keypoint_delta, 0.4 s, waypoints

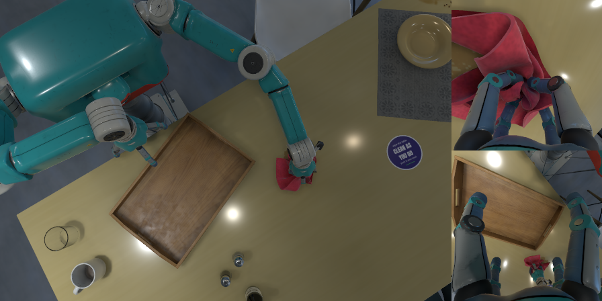R -236 775 149, 0 100 0, 85 0 52, 126, tips 0 -73 123, 72 0 123, 0 72 123, -72 0 123. L 267 1085 83, 24 93 -26, 97 -25 2, 10, tips 0 10 122, 16 0 121, 0 -14 121, -14 0 122. Camera 1106, -1 99 15, 100 1 0

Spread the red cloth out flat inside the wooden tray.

R501500500 L517508570490502501510497501t500476481i468500476m500534472r535500470
